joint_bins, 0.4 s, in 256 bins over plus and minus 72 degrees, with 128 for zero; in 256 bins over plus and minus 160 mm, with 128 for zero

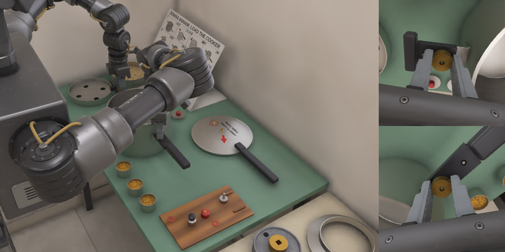R joints 100 -12 -109 84 -70 12 39, 467 70 136, 0 0 -100, -53 -85 0, 26. L joints 109 51 -125 114 -67 3 -34, 460 374 135, 0 0 -100, -8 -100 0, 26. Torso joints 746. Base. Camera -13 -851 988, 42 66 -62, 85 -52 3

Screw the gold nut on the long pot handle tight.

128 128 129 128 127 128 207 44 127 128 129 128 127 128 49 46 128 128 128 128
